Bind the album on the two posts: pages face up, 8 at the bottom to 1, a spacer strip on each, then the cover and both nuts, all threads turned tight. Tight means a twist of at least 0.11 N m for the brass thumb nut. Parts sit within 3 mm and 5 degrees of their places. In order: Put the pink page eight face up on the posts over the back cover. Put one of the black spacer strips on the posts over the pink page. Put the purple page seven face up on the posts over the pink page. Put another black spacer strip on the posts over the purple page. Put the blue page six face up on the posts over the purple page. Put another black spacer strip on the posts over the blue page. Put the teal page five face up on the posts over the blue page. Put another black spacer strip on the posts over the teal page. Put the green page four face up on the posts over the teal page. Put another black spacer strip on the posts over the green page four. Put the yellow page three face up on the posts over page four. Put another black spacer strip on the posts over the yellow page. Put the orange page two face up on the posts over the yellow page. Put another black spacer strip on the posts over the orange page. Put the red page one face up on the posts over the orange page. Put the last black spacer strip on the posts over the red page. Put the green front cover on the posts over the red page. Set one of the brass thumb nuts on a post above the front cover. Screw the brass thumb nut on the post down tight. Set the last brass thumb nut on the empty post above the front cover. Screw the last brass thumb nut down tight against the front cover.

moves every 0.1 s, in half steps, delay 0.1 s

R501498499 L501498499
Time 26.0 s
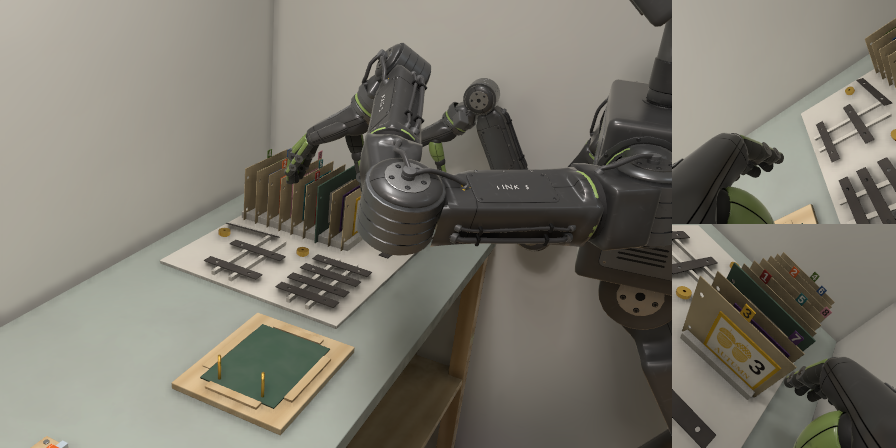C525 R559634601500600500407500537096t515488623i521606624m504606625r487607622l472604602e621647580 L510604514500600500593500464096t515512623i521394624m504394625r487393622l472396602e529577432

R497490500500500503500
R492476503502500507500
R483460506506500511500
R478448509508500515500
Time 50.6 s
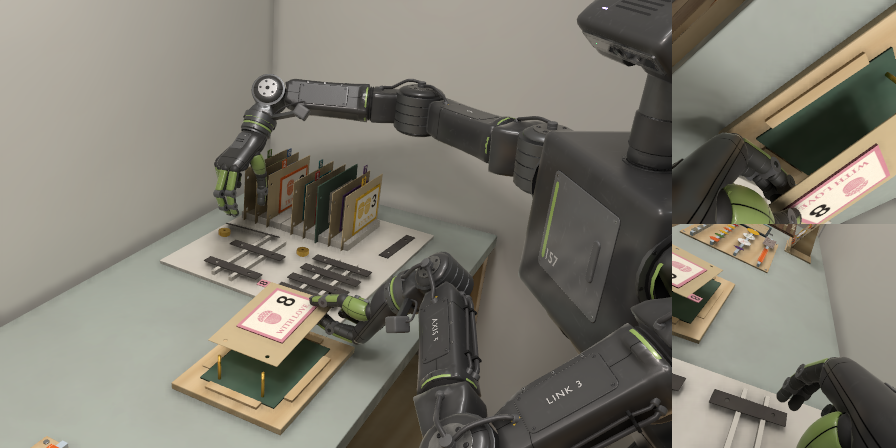C525 R468638560508599492440499420060t515509624i523584625m506584625r490540566l479539560e548589570 L508645485412500547495400492000t515460624i524445626m506445625r490458557l478458552e550635391

R485556502510480515500e477516484
R497550500504494507500
R503526500
R503506497500500500500
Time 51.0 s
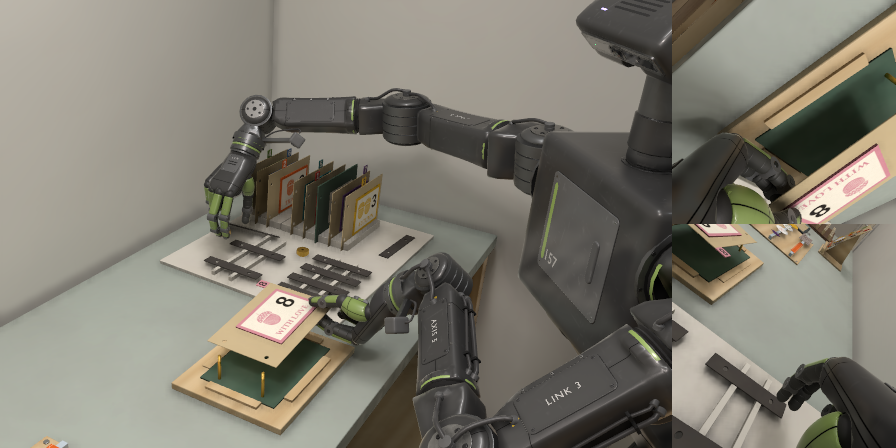C525 R465649561500600500451500413060t515509624i523584625m506584625r490540566l479539560e546592568 L508645485412500547495400492000t515460624i524445626m506445625r490458557l478458552e550635391

R503498497
hold
hold
hold
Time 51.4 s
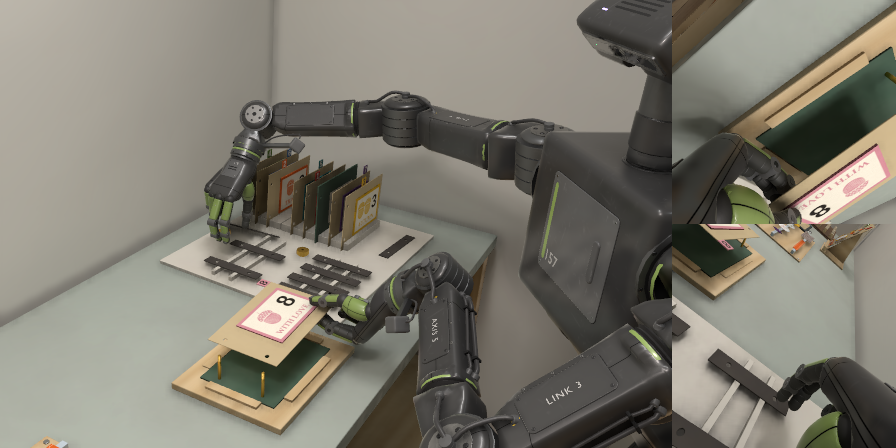C525 R465650561500600500451500413060t515509624i523584625m506584625r490540566l479539560e545592568 L508645485412500547495400492000t515460624i524445626m506445625r490458557l478458552e550635391

R504494498
hold
R503494497
hold
hold
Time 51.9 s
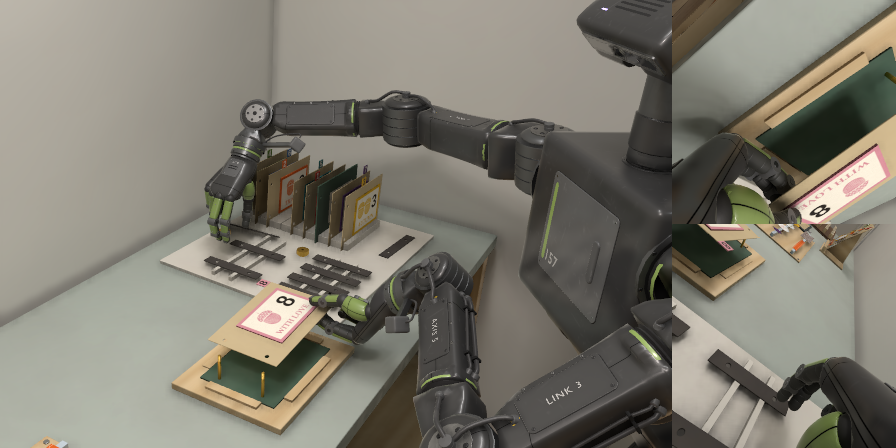C525 R465649561500600500451500413060t515509624i523584625m506584625r490540566l479539560e546592568 L508645485412500547495400492000t515460624i524445626m506445625r490458557l478458552e550635391

hold
Rt500499501i500501501m500499500
Rt500495501i499506501m499489497
Rt500487501i495514501m499468479
Rt500483499i494517499m500463461
Rt500484498i493513497m500475457
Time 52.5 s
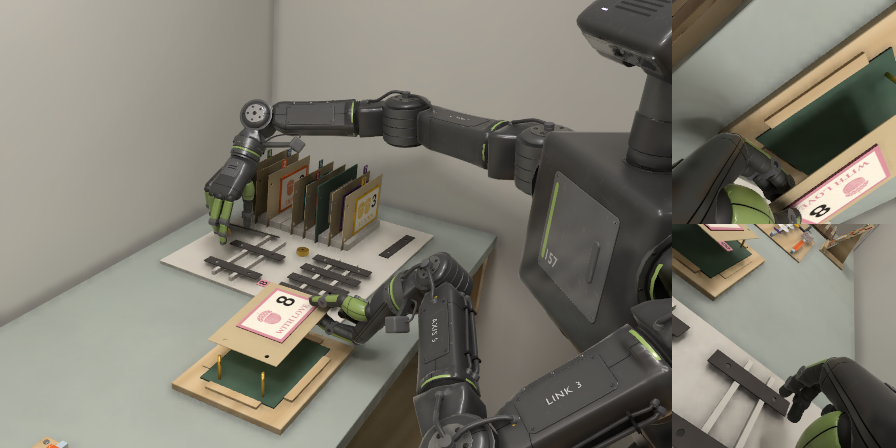C525 R465649561500600500451500413064t515497625i519599626m505553604r490540566l479539560e546592568 L508645485412500547495400492000t515460624i524445626m506445625r490458557l478458552e550635391

Rm501491472
Rm501498488
Ri500503499m500499496
hold
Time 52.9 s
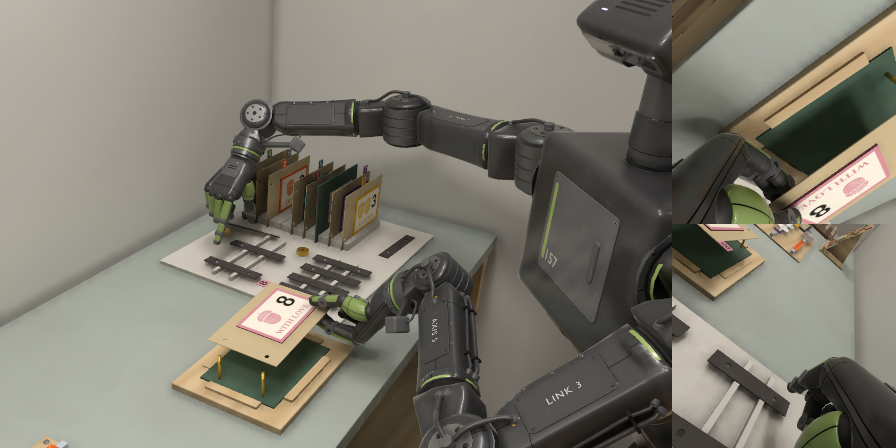C525 R465649561500600500451500413071t515488623i515603625m506544575r490540566l479539560e546592568 L508645485412500547495400492000t515460624i524445626m506445625r490458557l478458552e550635391

Rm500500499
hold
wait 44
Rt500510501i499492501 L498504487500496503500
Ri499488501 L494510478499494507500
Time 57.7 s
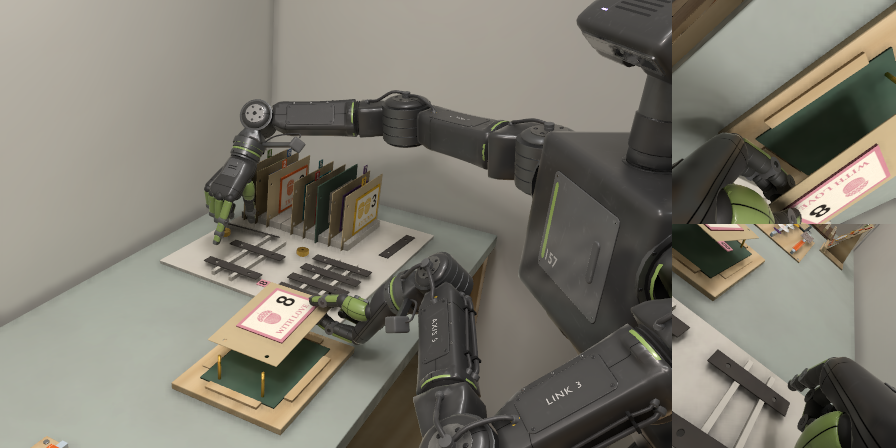C525 R465649561500600500451500413071t515488623i515605624m506544575r490540566l479539560e546592568 L508645484412500547495400492000t515460624i524445626m506445625r490458557l478458552e550635390

Rt500508501i500490501 L494512478497496506500
Rt500506500i501500499 L497508483499496504500
Rt500502500i500502499
Rt500507501i500497501m500500499r500500499l500501499 L501500496
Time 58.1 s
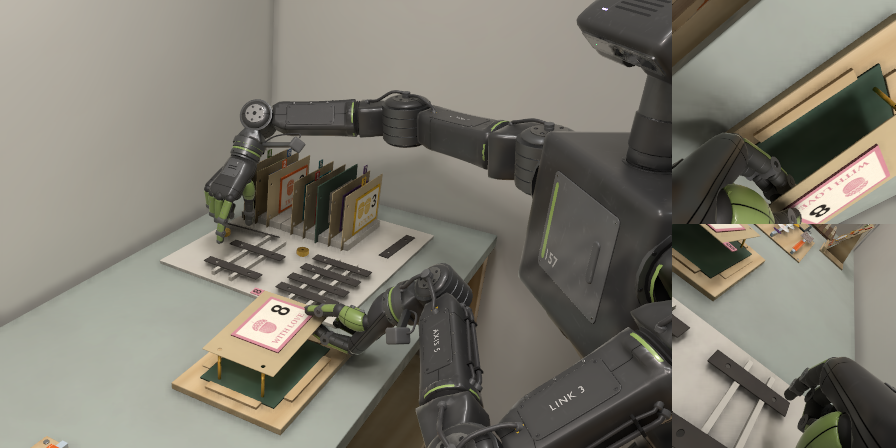C525 R465649561500600500451500413055t515499624i515595626m506544575r490540566l479539560e546592568 L506647480410497544499400493000t515460624i524445626m506445625r490458557l478458552e551636388

Rt500501500i500497500m500500499r500500501l500501500
Rt500505500i500496500r500500499
Rt500501499i500499499m500500501r500500501l501500500
Rt500504496i500492490 L503502500
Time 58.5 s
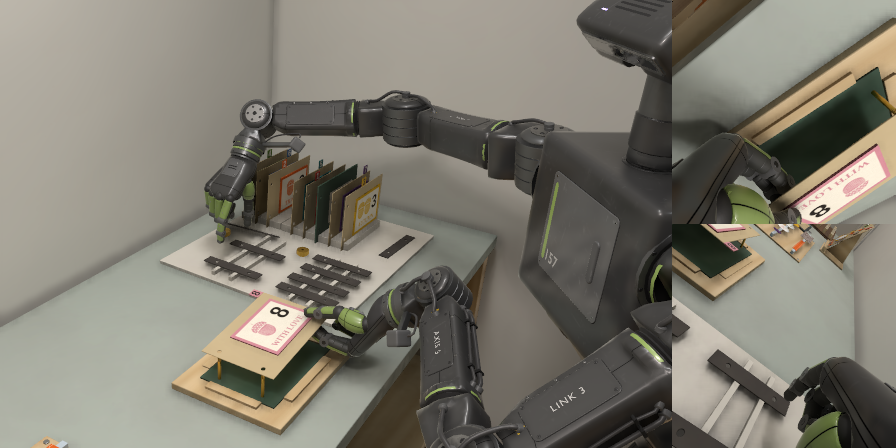C525 R465649561500600500451500413048t515504624i515590626m506544574r490540566l478540560e546592568 L506647480410497544499400493000t515460624i524445626m506445625r490458557l478458552e551636388

Rt500504493i500496494 L503506500
Rt500504493i500496492 L503506500t499494498
Rt500503493i500498493 L501506499
Rt500503498i500498499m500500499r500500499 L503508497
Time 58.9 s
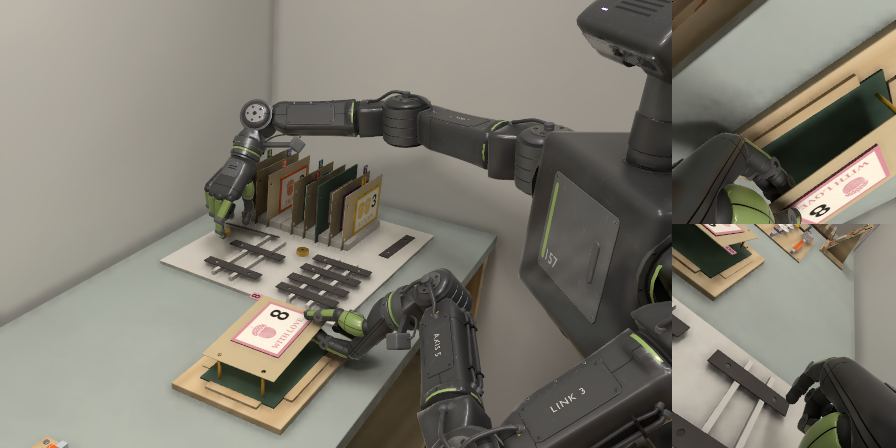C525 R465649561500600500451500413039t515509616i515583616m506544575r490540566l479539559e546592568 L506649480410497544499400493000t515461624i524445626m506445625r490458557l478458552e552637388

Rt500506498i500495499m500500497r500500497l500500498 L503510497
Rt500501499i500499500m500500499r500500499l500499500
Rt500503499i500496498m500500499r500500499l500500499
Rt500503499i500497498m500500497r500500497l500500498
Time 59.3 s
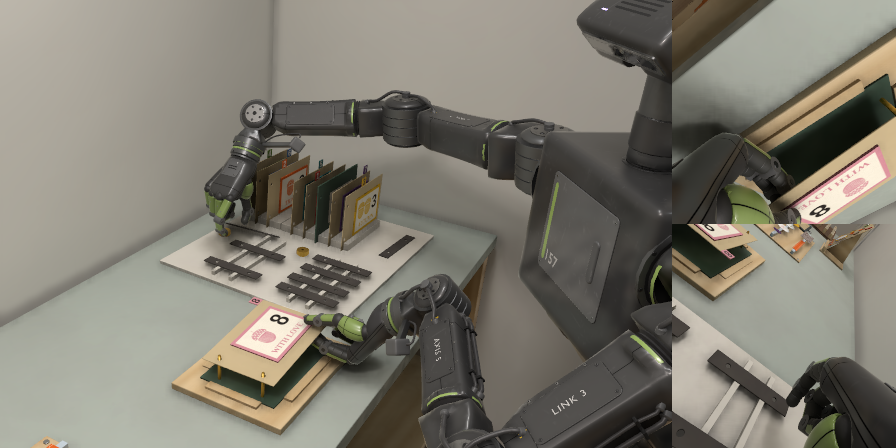C525 R465649561500600500451500413034t515513614i515580614m506544573r490540565l479539559e546592568 L506651480410497544499400493000t515461624i524445626m506445625r490458557l478458552e552637387

Rl501500497
Rm500500497r500500497l501500498
Rt500496498i500504500m500500504r500500502l500500502
Rt500496498l500500502
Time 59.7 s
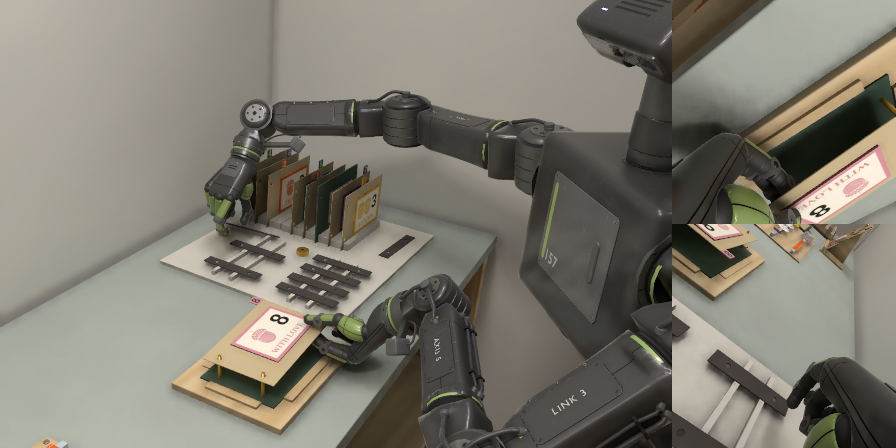C525 R465649561500600500451500413031t515515613i515578613m506544570r490540562l479539556e546592568 L506651480410497544499400493000t515461624i524445626m506445625r490458557l478458552e552637387

Rr500500502 L503496500
Rr500500502l500500502
hold
hold
Rt502511495i502489495 L501498496507502496500
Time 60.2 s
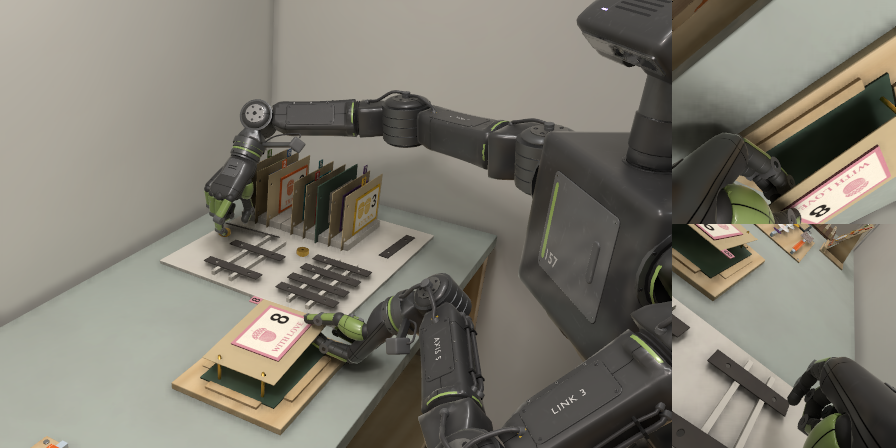C525 R465649561500600500451500413036t515512612i515581613m506544574r490540565l479539559e546592568 L506651480410497544499400493000t515461624i524445626m506445625r490458557l478458552e552637388

Rt502512495 L501498496515502492500
Ri501491496 L501496493518500492500
Rt500501498i501496498 L501496493518500492500
Rt499497499i501495498m500500498r500501499l500500499 L500498494518500489500
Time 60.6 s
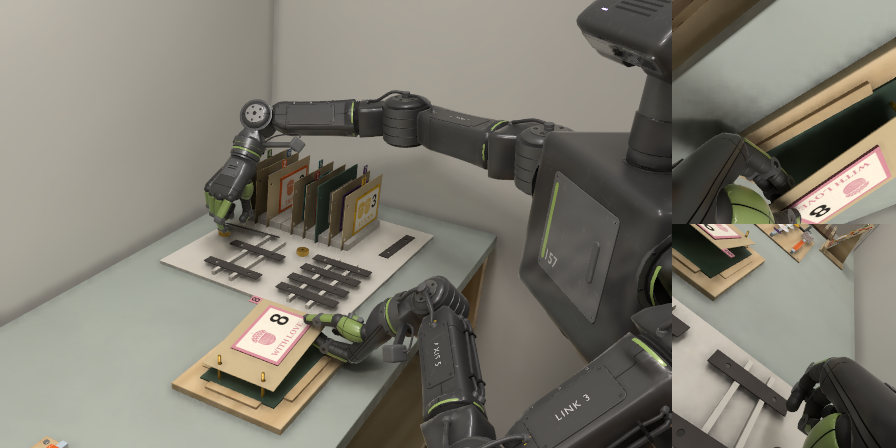C525 R465649561500600500451500413019t517523607i517570608m506544574r490540566l479539559e546592568 L506650480410498544494402482000t515461624i524445626m506445625r490458557l478458552e554638384

R507500498t499498500i500499500m500499500r500500501l501500500 L498498493517500491500t500495499i500503499m500501500
R524512501t500503500m500500501r500500501 L500496494511500494500t500498500i500501500
R543526507t501502500i500499500m500500501r499500500 L501494499t500501500i500499500m500499500
R553540511500502500500t501503500i500501500r499500500 L503492503498500496500t500503500i500497500m500497500
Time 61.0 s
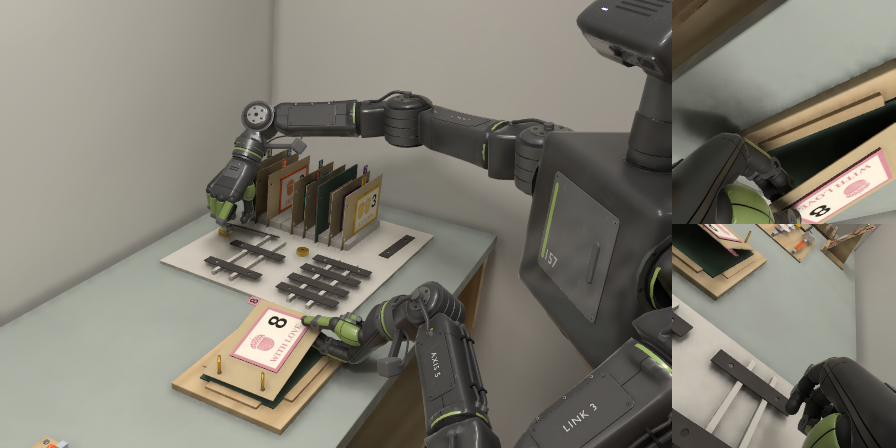C525 R468652561500600500451500413018t516523607i517568608m506543574r490540566l479539559e550592571 L505650479410499544488405473001t514461625i524445626m506445626r490458557l478458552e555639382

R551548510 L504492507494500489500t500505500i500495500m500495500
R533546503 L509494511489500482500t500506500i500494500m500494500r500501504l500500502
R513534498 L512496517486500476500t500504500i500496500m500497500l501502505
R503518497 L518500525485500472500l500501503
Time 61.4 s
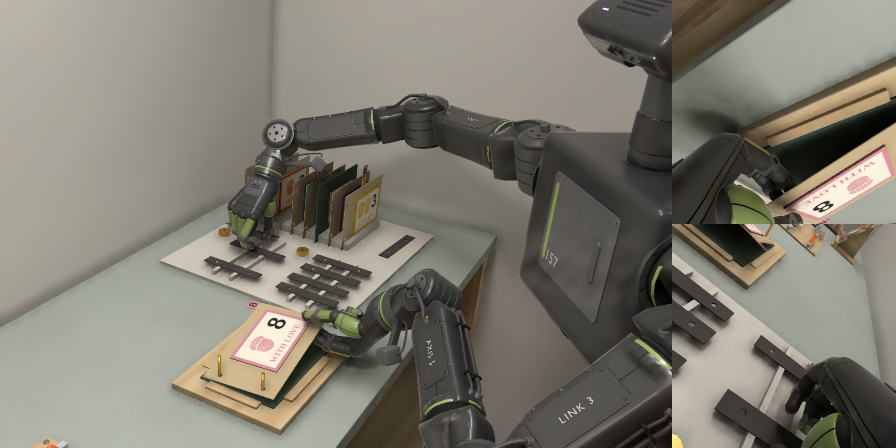C525 R476662563500600500451500413017t517525607i517569608m506544574r490540566l479539559e556595575 L506650481410510543479405478012t514467625i524439626m506439626r490458559l478459553e551636387

R501504499 L525504532485500472500r500500502l500500503e474470555
L531504531489500479500r500500502l500500502e475466545
L533502523494500489500e478470529
L538500503497500503500r500500502e490488507
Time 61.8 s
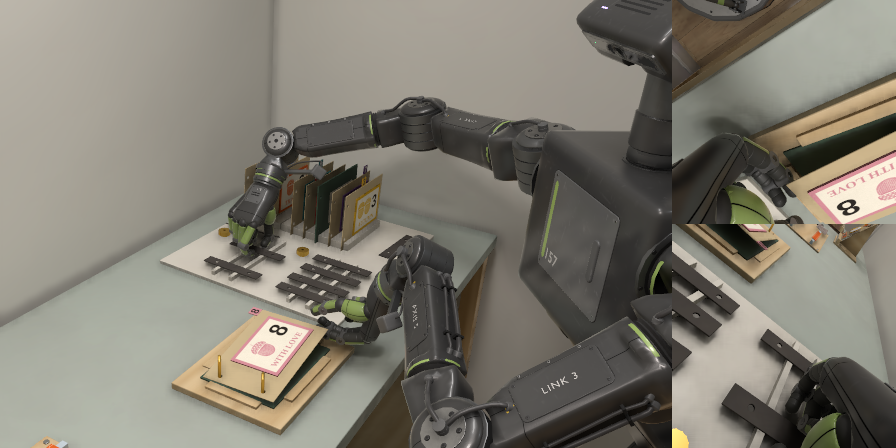C525 R476663563500600500451500413017t517525607i517569608m506544574r490540566l479539559e555595574 L512652488414529542462408487014t515468625i524438626m506439625r490459563l478460557e546629396

L539494482499500516500r500500502l501500501
L530484457498502528500r500500502
L518476440498502537500
L511474439500502538500r500501501l500501501
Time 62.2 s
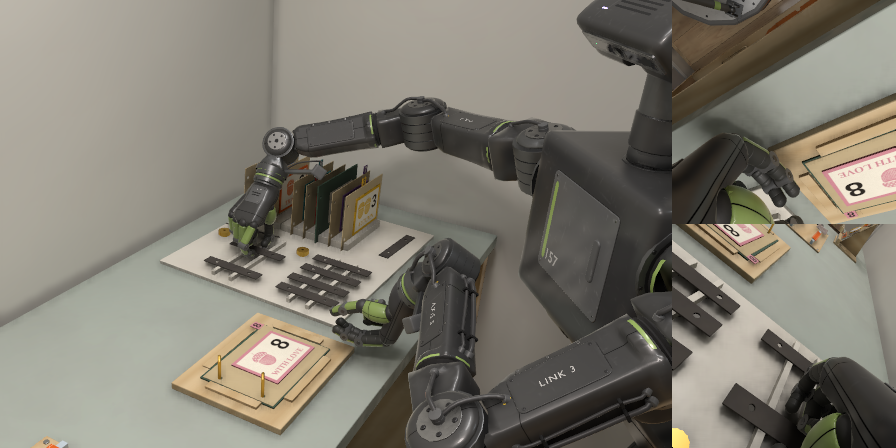C525 R476663563500600500451500413017t517525607i517569608m506544574r490540566l479539559e555595574 L518649482411517542476403489014t515468625i524438626m506439625r490459565l479460559e546629388

L508476450500502533500r500501501
L505484472499502518500
L503494491499500507500
hold
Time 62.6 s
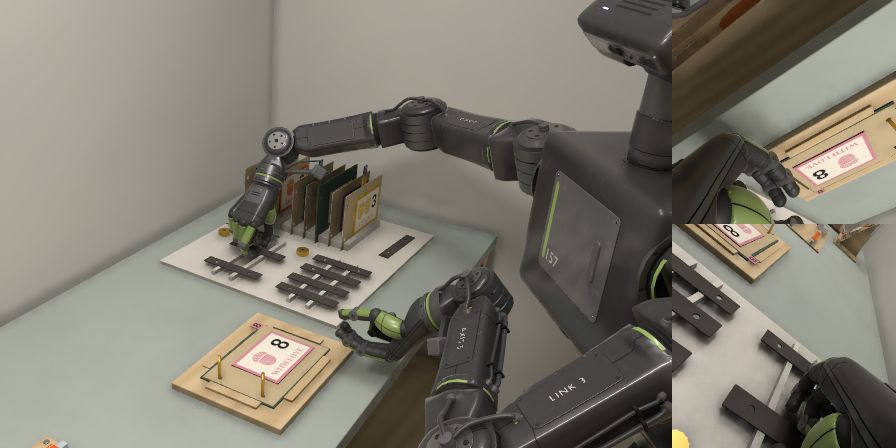C525 R476663563500600500451500413017t517525607i517569608m506544574r490540566l479539559e555595574 L519645473410500543495401489014t515468625i524438626m506439625r490460566l478461559e547629382

hold
L503498497
hold
hold
hold
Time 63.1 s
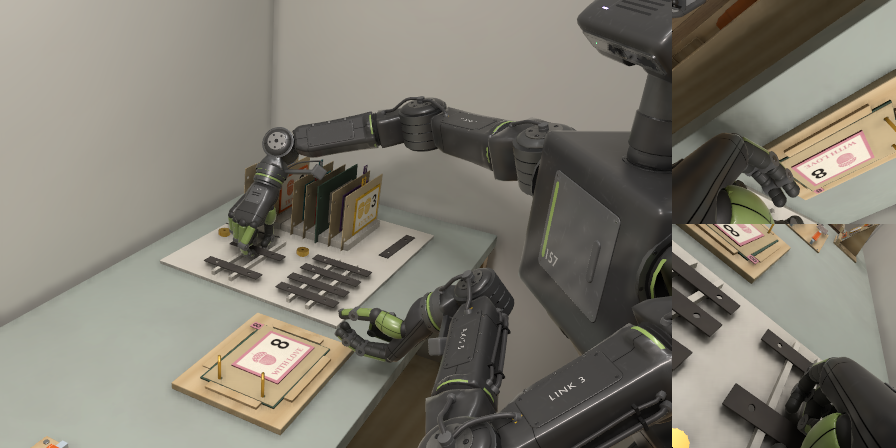C525 R476663563500600500451500413017t517525607i517569608m506544574r490540566l479539559e555595574 L519645474410500543495401489014t515468625i524438626m506439625r490460566l478461559e547629382

R503498500t500504500i500495500
hold
Rt500504500i500495500
Ri500495500
Rt500502500i500495500
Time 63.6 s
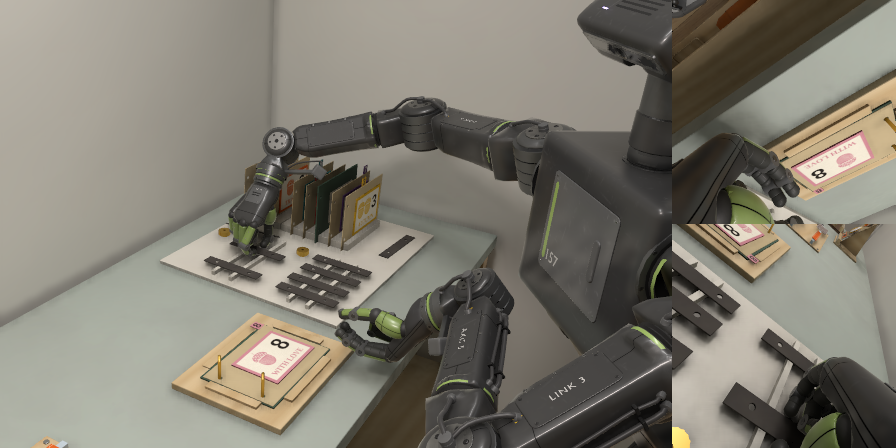C525 R476664563500600500451500413010t517529607i518564608m506543574r490540566l479539559e555595574 L519645474410500543495401490014t515468625i524438626m506439625r490460566l478461559e547629382

Rt500498500i501495500
Rt500500499i500499499
Rt501503498i501497498m500500498r500501498l500500498
Ri500498498m500500497r501500497
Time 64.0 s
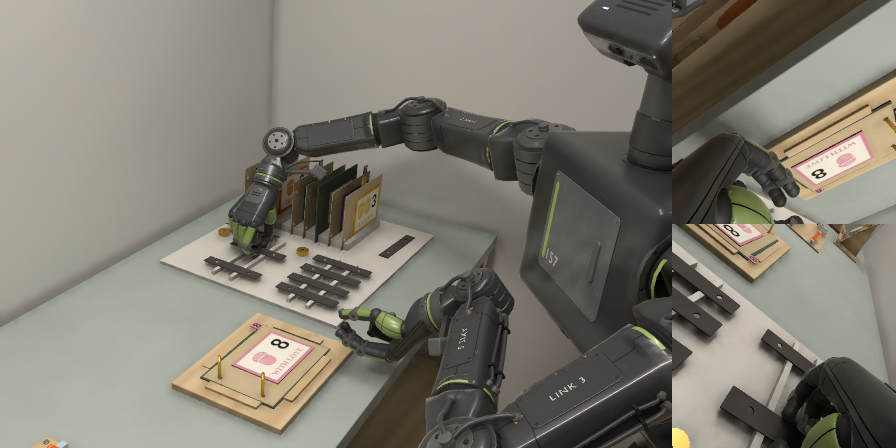C525 R476663563500600500451500413010t517528607i518561608m506543574r490540566l479539559e555595574 L519645474410500543495401489014t515468625i524438626m506439625r490460566l478461559e547629382

Rt501505498i501495498m500500497l500500497
R503494497t500505498m500500497r500500497
R503488497i501493497m500500497r500500497l501501498
R501472499t500506497m500500497r500500497l501501498
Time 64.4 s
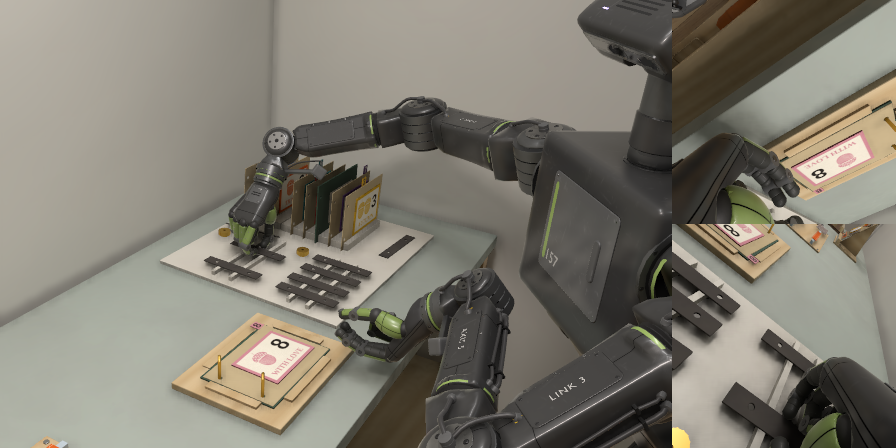C525 R476663563500600500451500413008t518530607i518562608m506544570r490540562l479539556e556595574 L519645474410500543495401489014t515468625i524438626m506439625r490460566l478461559e547629382

R501452499
R505444477m500500497r500500497l500500498
R508446442
R511458412i501492497m500500497r500501497l500500498
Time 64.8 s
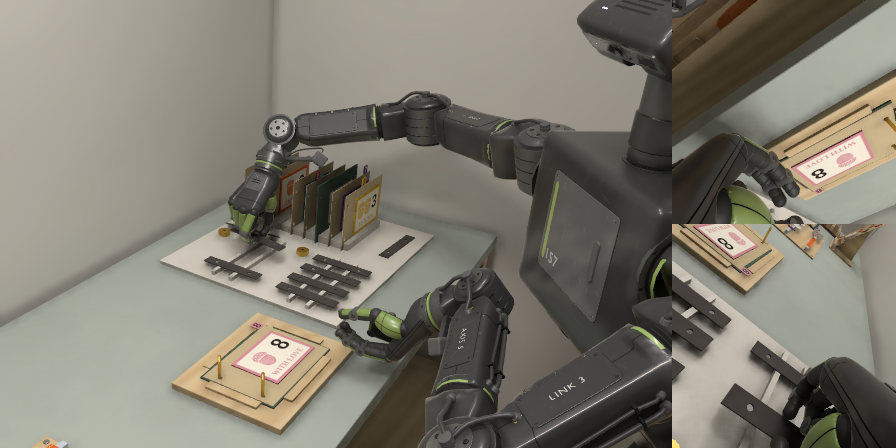C525 R476654560500600500451500413008t518530607i518562608m506544567r491540559l479540554e559591576 L519645474410500543495401490014t515468625i524438626m506439625r490460566l478461559e547629382

R513474392500498500500e509486505
R514484385m500501498l500501498
R513488381m500501498r499501499
R513488384500498500500
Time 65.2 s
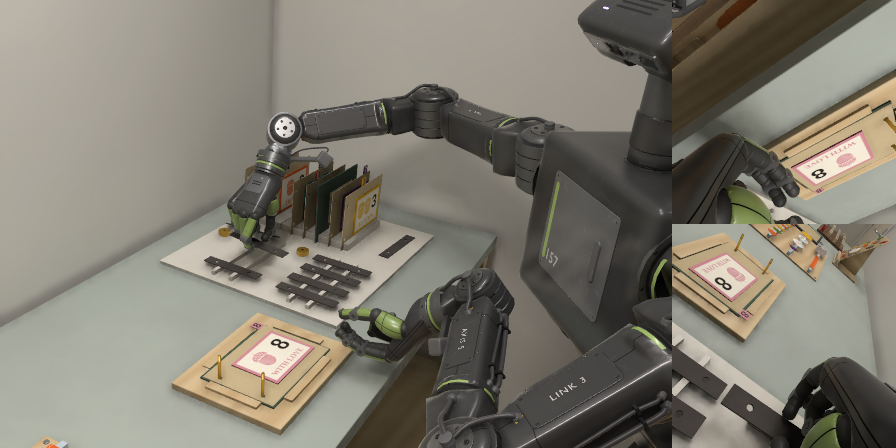C525 R478649537500600501452500412009t518530607i518562609m506544564r491541557l479541552e559589577 L519645473410500543495401489014t515468625i524438626m506439625r490460566l478461559e547629382

R513488384
R514488382t499505497r500502499l500501500
R514488382e462494479
R514488382500498500500
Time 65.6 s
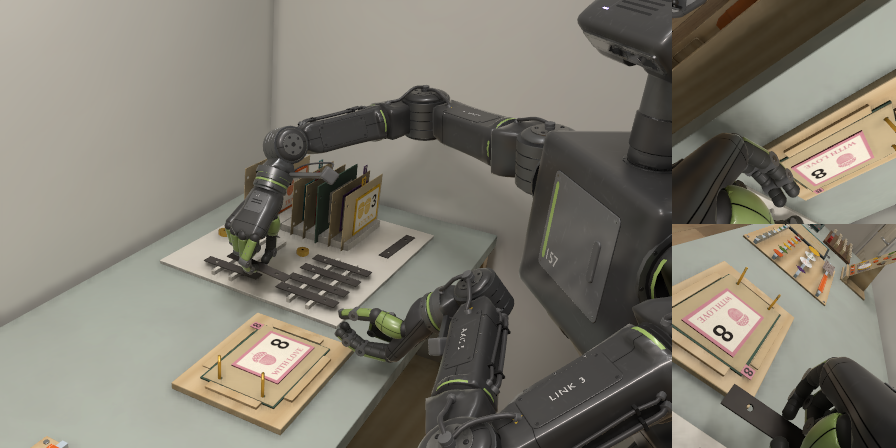C525 R481647512500600501452501412009t518530607i518562609m506545563r490542556l478542551e552589573 L519645474410500543495401489014t515468625i524438626m506439625r490460566l478461559e547629382

R513488384
R512492385
R507496384
R503504385e437500438
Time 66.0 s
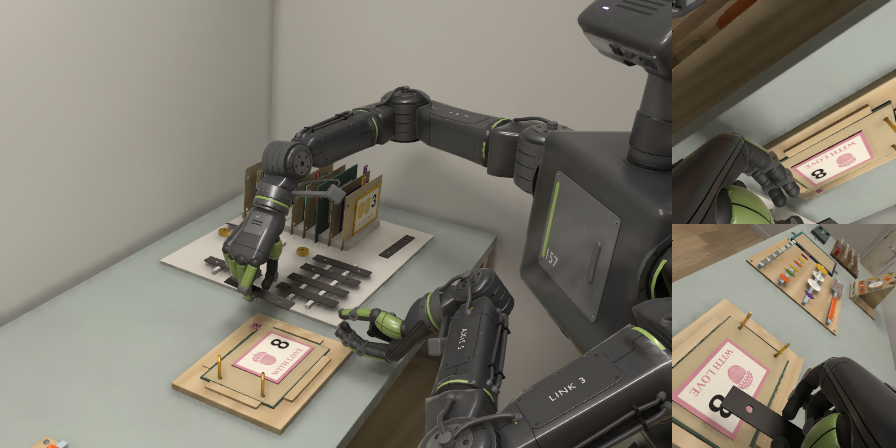C525 R483645487500600501453501412009t517530607i518562609m506545563r490543556l478542551e539589563 L519645474410500543495401489014t515468625i524438626m506439625r490460566l478461559e547629382

R498512391e441498437
R494516407499498501500
R495518429
R497510456
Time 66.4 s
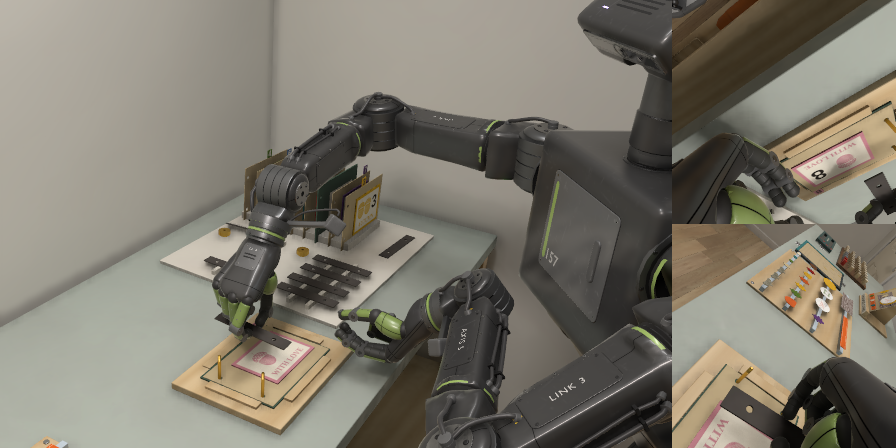C525 R482649465500600501454501411009t517530607i518562609m506545563r490543556l478542551e528590550 L519645473410500543495401489014t515468625i524438626m506439625r490460566l478461559e547629382

R501504482
hold
hold
hold
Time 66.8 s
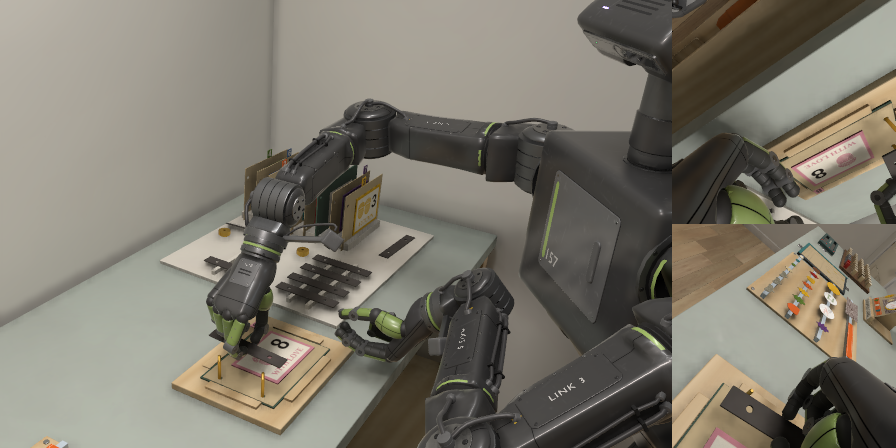C525 R481650461500600500454500411009t517530607i518562609m506545563r490543556l478542551e527591548 L519645474410500543495401490014t515468625i524438626m506439625r490460566l478461559e547629383

R498500485496502496500
R493504472493502493500
R493504472493500493500
R495504479494500495500
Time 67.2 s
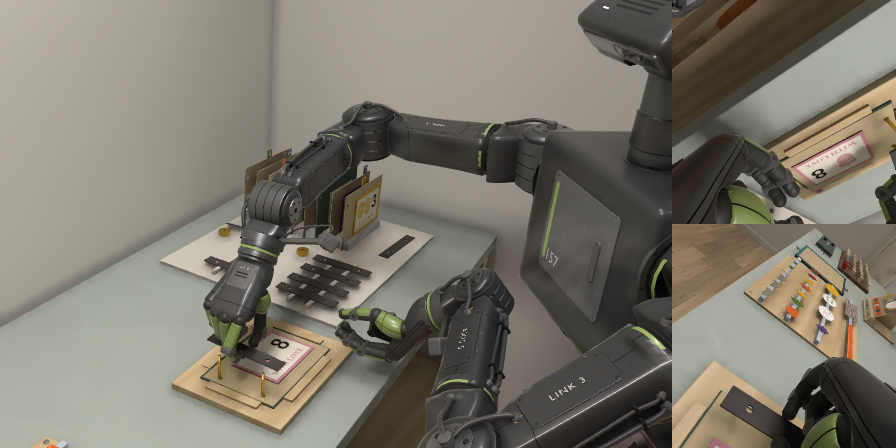C525 R480651457503600497453499411009t517530607i518562609m506545563r490543556l478542551e526593545 L519645474410500543495401489014t515468625i524438626m506439625r490460566l478461559e547629382

R500504489
R503506497
R503508500
R501508499i502492495
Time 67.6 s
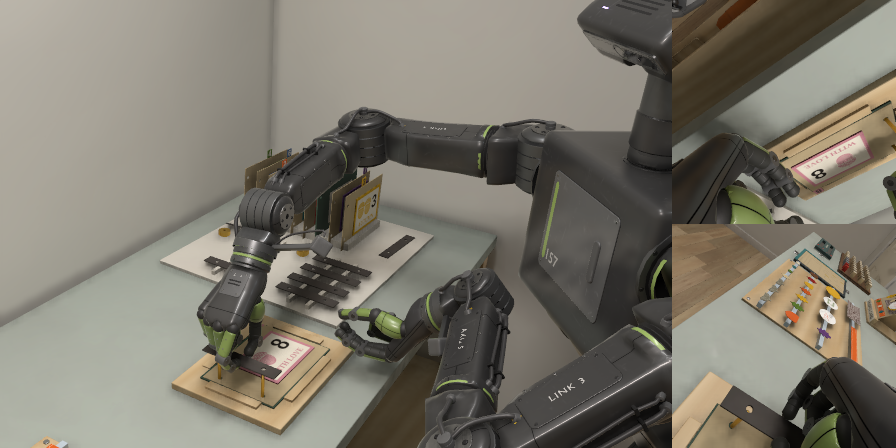C525 R480652455505600495453498412009t517530607i518562609m506545563r490543556l478542551e525594544 L519645474410500543495401489014t515468625i524438626m506439625r490460566l478461559e547629382

R501510499
R503512497
hold
hold
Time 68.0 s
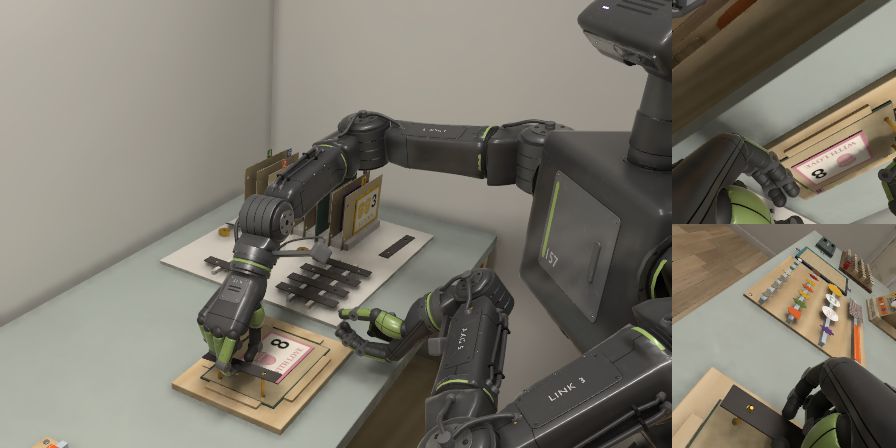C525 R480655455505600495453498412009t518530607i518562608m506545563r490543556l478542551e525595544 L519645474410500543495401489014t515468625i524438626m506439625r490460566l478461559e547629382

hold
R503510500499500499500
R503524500
R503530500e500510497
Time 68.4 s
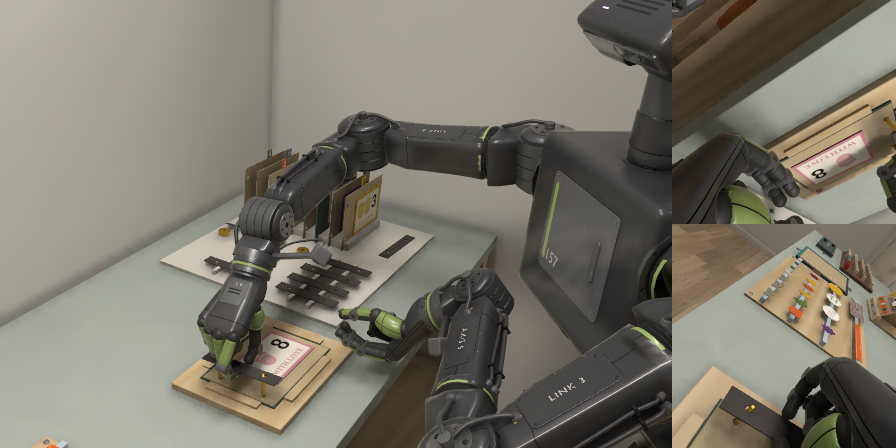C525 R480657455506600494453497412009t518530607i518562608m506545563r490543556l478542551e525597544 L519645474410500543495401489014t515468625i524438626m506439625r490460566l478461559e547629382

R501526499t500504498i501494497
R503514497t500501499i500498499
Rt500499500i500501500
R504496498t500496501i500503500
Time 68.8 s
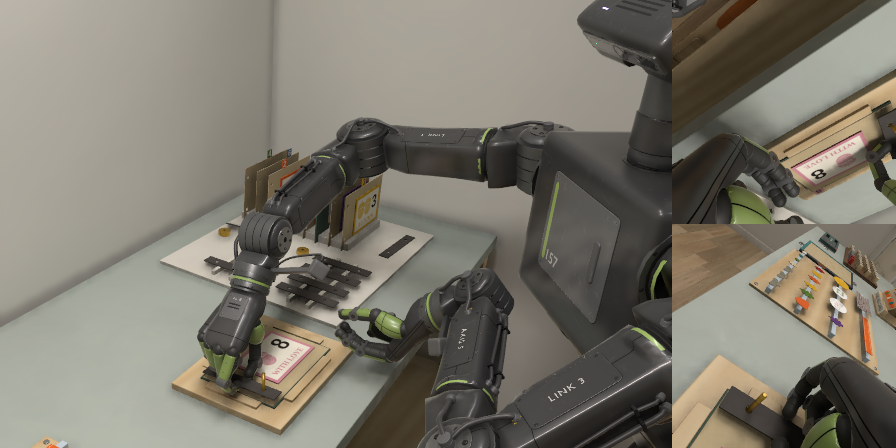C525 R480662455506600494453497412009t518530607i518562608m506545563r490543556l478542551e525598543 L519645474410500543495401489014t515468625i524438626m506439625r490460566l478461559e547629382

R503492500t500494501i500506500
R501480499t499494500i499508500m500499505r500498504l501498502
R501468499t499497499m500498507r500499504l500499503
R501464499m500499508r500498507l501498505
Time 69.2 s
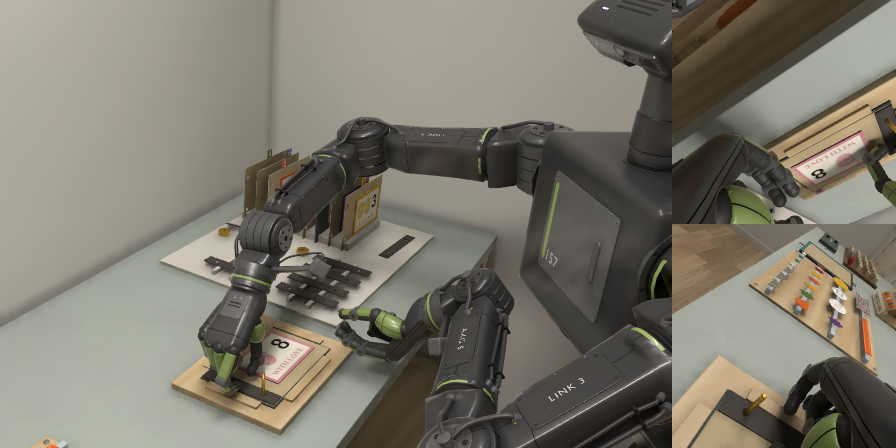C525 R480659455506600494453497412018t517523607i518569608m506544566r490542558l478541552e525596544 L519645474410500543495401489014t515468625i524438626m506439625r490460566l478461559e547629382

R501466499t500500499m500500506r500500504
R501478499m500501504r500500504l500500502
R503490500r500500502l500500502
Rr500500502
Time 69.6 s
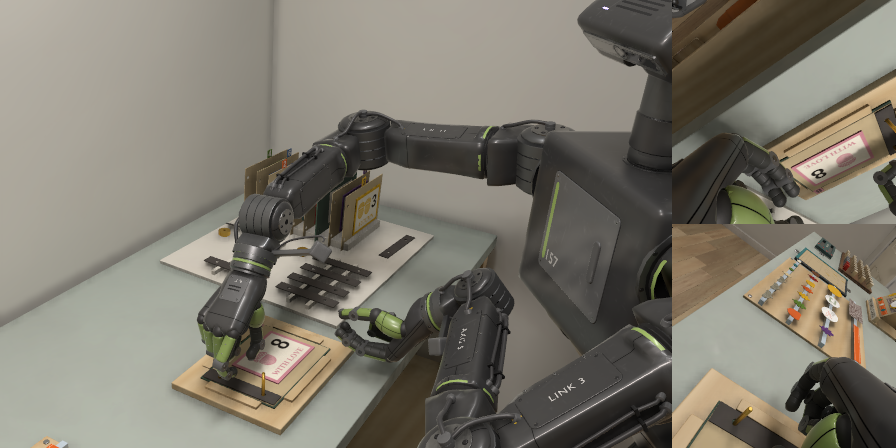C525 R480654455506600494453497412019t517523606i517571608m506543573r490541563l478540556e525595544 L519645474410500543495401489014t515468625i524438626m506439625r490460566l478461559e547629382

Rm500500501l500500502
R503498497i499500500r500500501
Rt500498504i499503506m500500505
Rt501489513i500514514m499505522
Rt502477517i501527515m498528543r500499501l501499501
Rt498469512i504529509m499551544
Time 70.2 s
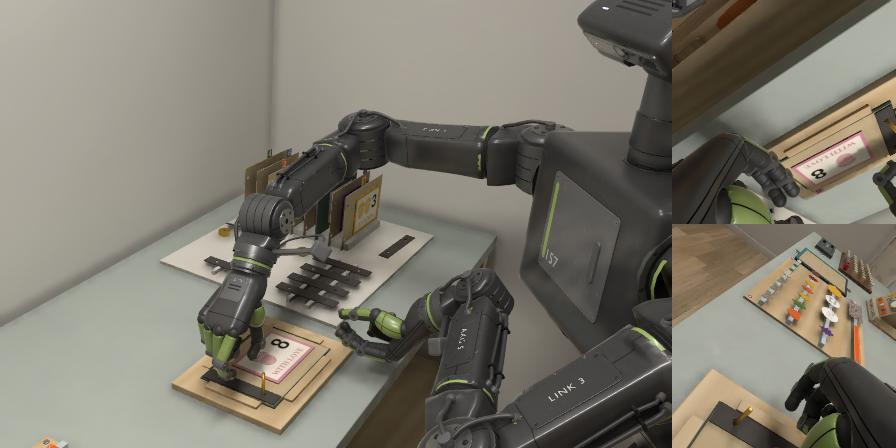C525 R480654455506600494453497412032t518517616i516581619m506545589r490541565l478540559e525595544 L519645474410500543495401489014t515468625i524438626m506439625r490460566l478461559e547629382

Rt498476504i505516503m500555527
Rt498488499i506504500m502537507
Rt499496499i504502500m502517500
hold
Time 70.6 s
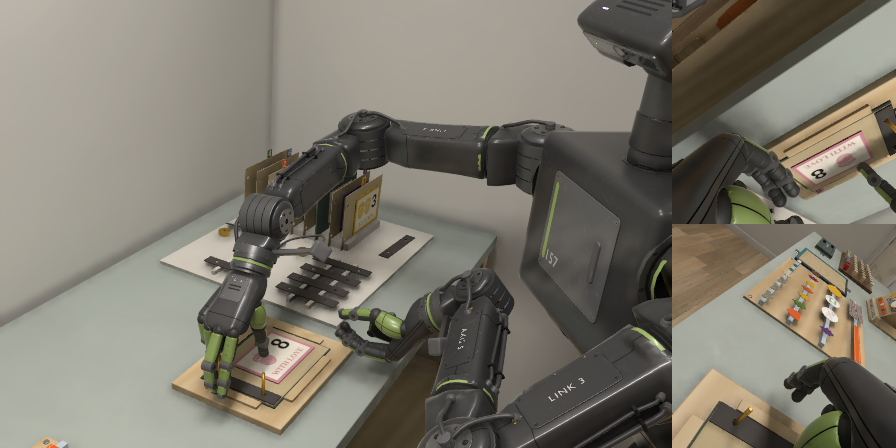C525 R480654455506600494453497412096t516489623i522603625m505603626r490540566l479539560e525595544 L519645474410500543495401489014t515468625i524438626m506439625r490460566l478461559e547629382

hold
hold
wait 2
R503468503t500510501i500487501m500489499
R506442514t500511501i500485501m500488499
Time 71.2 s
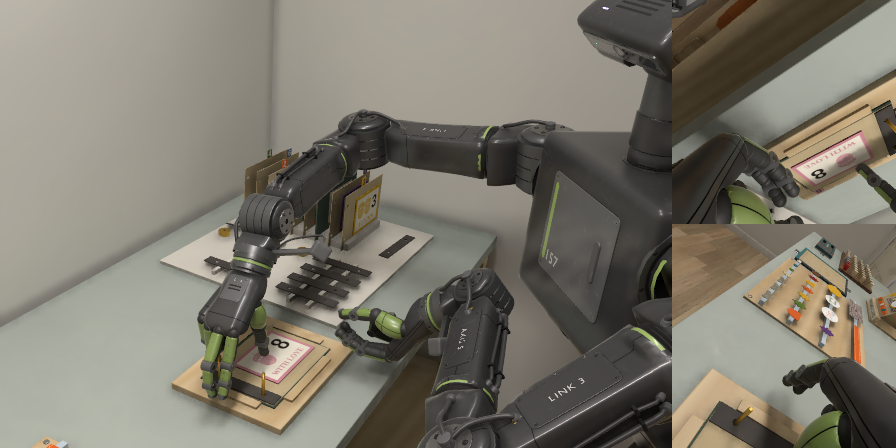C525 R480653455506600494453498412096t515488623i524605624m507606626r490540566l479539560e525594545 L519645474410500543495401489014t515468625i524438626m506439625r490460566l478461559e547629382

R517440549t500514501i500487500m500489500e527470547
R530454585t500512500i500489500m500487500e549476573
R536466602t500512500i500488500m500488500e562488580
R536470605t500512500i500488500m500488500e569492575
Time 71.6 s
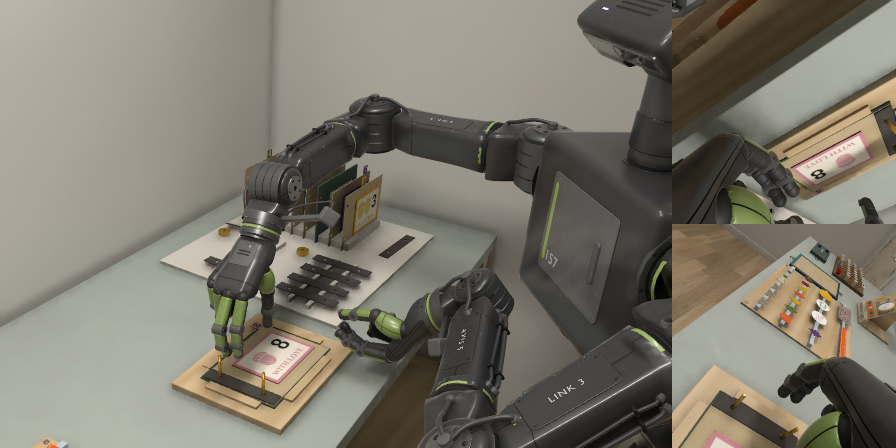C525 R484642469505600494453497412067t515505625i524586625m507589625r490540566l479539560e535589558 L519645474410500543495401489014t515468625i524438626m506439625r490460566l478461559e547629382

R536472608t500512500i500488500m500488500e576490574
R536470608t500510500i500488500m500488500e581492565
R539472605501502499500t500509500i500488500m500488500e583496558
R536470605501506499500t500509500i500494500m500488500e587490554
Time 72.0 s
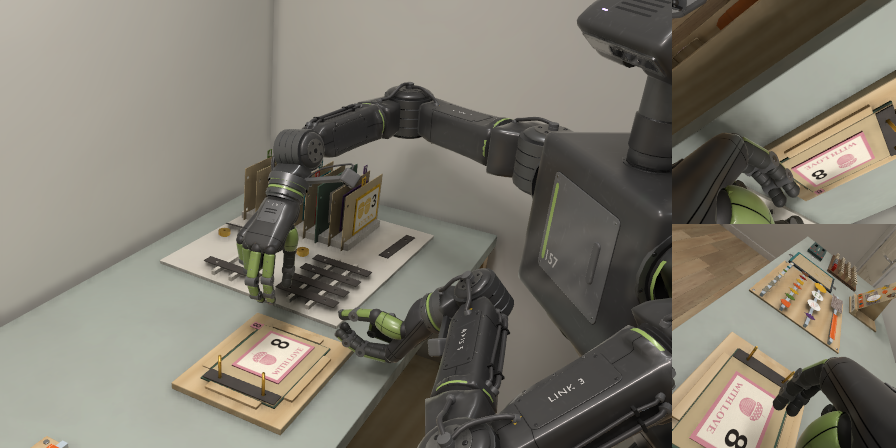C525 R492636493505600494453497412038t515519625i524570626m506573625r490540566l479539560e553587573 L519645474410500543495401489014t515468625i524438626m506439625r490460566l478461559e547628382

R536476608501510499500t500510500i500494500m500495500
R536476608501516501500t500506500m500495500
R536478608503524500500t500504500m500497500
R536478608503528500500t500502499i500498499m500498499
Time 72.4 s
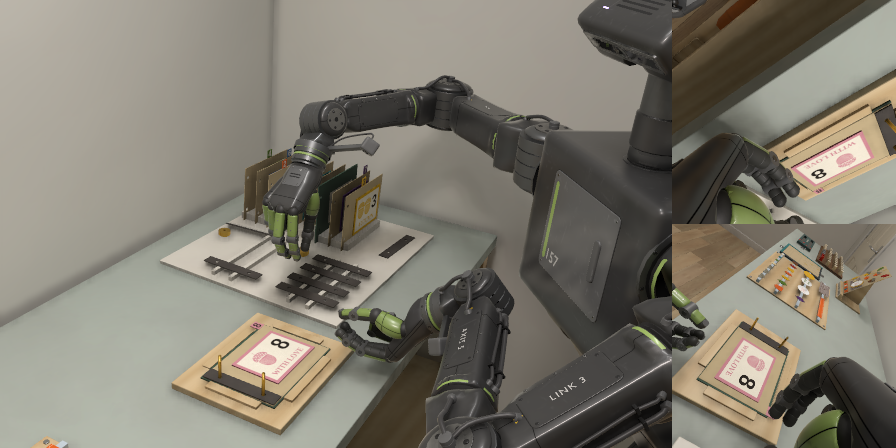C525 R499631517504600494444497417021t515528625i524563626m506565625r490540566l479539560e574586582 L519645474410500543495401490014t515468625i524438626m506439625r490460566l478461559e547629382

R536480608503534500500t500507498i499496499m500497499r500500498l500500499
R538482609503542500500t500502500i500499500m500499500r499500500l500501500
R538486606503548500500t500505499i500498500m500497500r500500499l500500499e596502505
R538486606503552500500t500507498i500497499m500496499r500500497l500500497e592506498
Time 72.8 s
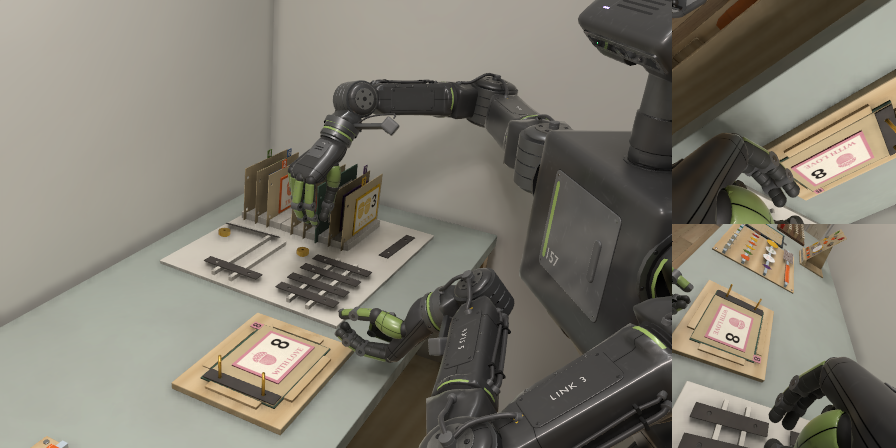C525 R507628541502600494423498436014t515533624i523561625m506562625r490540565l479539559e596585585 L519645474410500543495401490014t515468625i524438626m506439625r490460566l478461559e547629382

R535488604504556501500t500498500i500502500m500501500r500500501l500500501e583504493
R533490599504560501500
R531492592504560501500m500503501r500500502l500500502
R531492589506560500500t500498501
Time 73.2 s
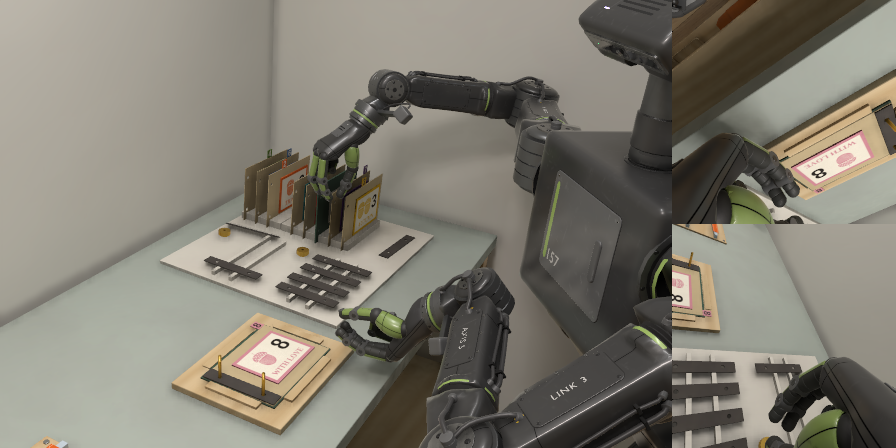C525 R514626564499600496403498474015t515532623i523562625m506562625r490540566l478539560e613585583 L519645474410500543495401489014t515468625i524438626m506439625r490460566l478461559e547629382

R530492591506560500500e548496487
R529492590504560501500
R528494587504558501500
R527494583504556501500
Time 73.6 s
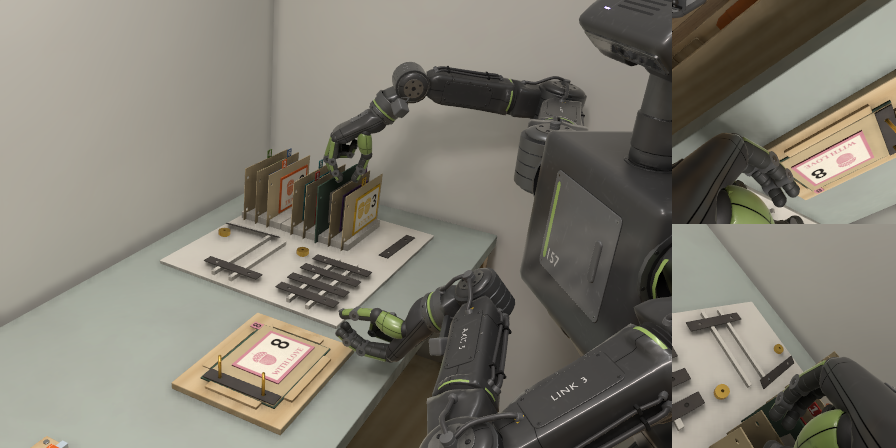C525 R521625584497600499402498519016t515531624i523562625m506562625r490540566l478539560e622583580 L519645474410500543495401490014t515468625i524438626m506439625r490460566l478461559e547629382

R522494567503546500500
R517494552503536500500
R509496528503520500500
hold
